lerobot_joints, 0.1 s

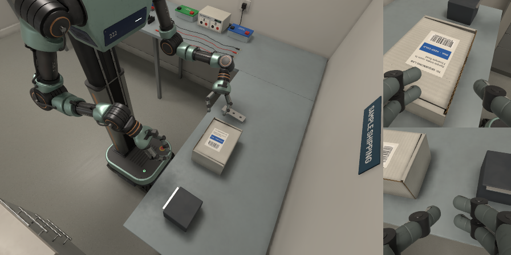R joints -23 14 127 18 -59 83, 449 -231 171, 68 18 -71, 26 -97 0, 14, tips 0 -16 145, 12 15 147, -12 15 146. L joints 7 7 90 60 -79 19, 520 96 158, 27 -78 -56, -94 -35 3, 58, tips 0 38 145, 12 -36 147, -12 -37 147. Torso joints 881. Base. Camera 689 -538 882, -25 54 -81, 86 51 7
{"right_j1.pos": -22.9, "right_j2.pos": 13.8, "right_j3.pos": 127.3, "right_j4.pos": 18.5, "right_j5.pos": -58.7, "right_j6.pos": 82.7, "right_grip.pos": 11, "right_thumb_x.pos": 0.0, "right_thumb_y.pos": -15.9, "right_thumb_z.pos": 145.4, "right_index_x.pos": 11.5, "right_index_y.pos": 14.8, "right_index_z.pos": 146.9, "right_middle_x.pos": -11.5, "right_middle_y.pos": 14.8, "right_middle_z.pos": 146.4, "left_j1.pos": 6.9, "left_j2.pos": 6.9, "left_j3.pos": 90.5, "left_j4.pos": 60.0, "left_j5.pos": -78.5, "left_j6.pos": 19.3, "left_grip.pos": 46, "left_thumb_x.pos": 0.0, "left_thumb_y.pos": 38.3, "left_thumb_z.pos": 145.3, "left_index_x.pos": 11.5, "left_index_y.pos": -36.4, "left_index_z.pos": 146.7, "left_middle_x.pos": -11.5, "left_middle_y.pos": -37.1, "left_middle_z.pos": 146.8, "t1.pos": 881.3, "forward.pos": 0.0, "left.pos": 0.0, "turn_left.pos": 0.0}

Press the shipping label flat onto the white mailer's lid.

{"right_j1.pos": -22.7, "right_j2.pos": 13.7, "right_j3.pos": 127.1, "right_j4.pos": 18.4, "right_j5.pos": -58.8, "right_j6.pos": 82.6, "right_grip.pos": 11, "right_thumb_x.pos": 0.0, "right_thumb_y.pos": -15.6, "right_thumb_z.pos": 144.9, "right_index_x.pos": 11.5, "right_index_y.pos": 14.6, "right_index_z.pos": 146.8, "right_middle_x.pos": -11.5, "right_middle_y.pos": 14.2, "right_middle_z.pos": 146.2, "left_j1.pos": -2.5, "left_j2.pos": 10.7, "left_j3.pos": 103.0, "left_j4.pos": 55.4, "left_j5.pos": -70.2, "left_j6.pos": 33.6, "left_grip.pos": 48, "left_thumb_x.pos": 0.0, "left_thumb_y.pos": 39.2, "left_thumb_z.pos": 145.3, "left_index_x.pos": 11.5, "left_index_y.pos": -37.6, "left_index_z.pos": 146.6, "left_middle_x.pos": -11.5, "left_middle_y.pos": -38.5, "left_middle_z.pos": 146.8, "t1.pos": 881.3, "forward.pos": 0.0, "left.pos": 0.0, "turn_left.pos": 0.0}
